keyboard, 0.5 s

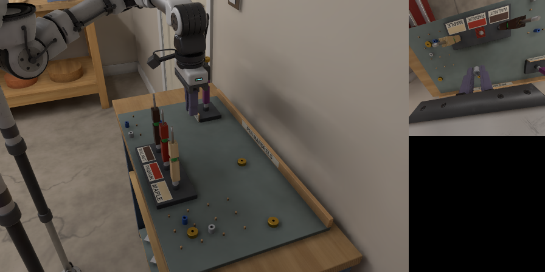R -32 459 760, 0 100 0, -36 0 93, 15. Base. Camera 685, 0 58 81, 100 0 0

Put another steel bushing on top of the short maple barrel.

> a39 r24 s71 x14
